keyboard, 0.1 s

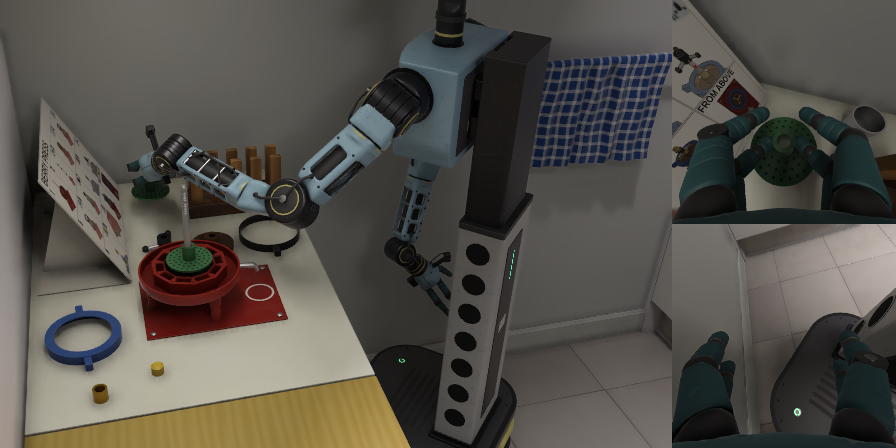R 358 1368 1884, 68 72 16, 10 13 -99, 112, tips 19 -66 131, 19 66 131, -19 66 131, -19 -66 131. L -422 943 1753, -44 59 68, 84 0 54, 30, tips 19 23 131, 19 -23 131, -19 -18 131, -19 18 131. Base. Camera 1857, 2 52 85, 100 -3 0

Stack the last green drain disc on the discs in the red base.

L> d7 r13 s17 q1
